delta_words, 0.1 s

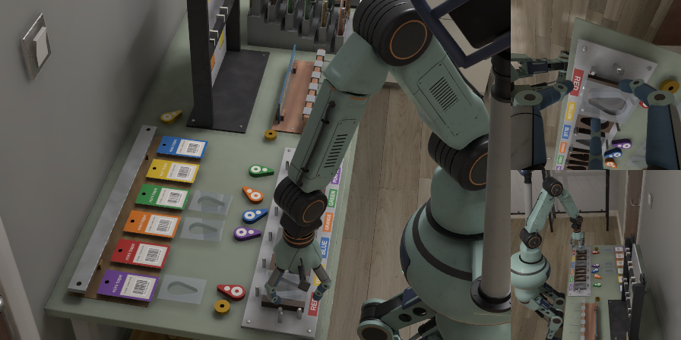R 78 1258 995, 0 100 0, -91 0 42, 77, tips 0 -45 147, 41 23 147, -41 23 147. Base. Camera 2121, 0 68 73, 100 0 0

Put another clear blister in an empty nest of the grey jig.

R down 8 away 1 ccw 1 close 1t500500500i499499500m501500500
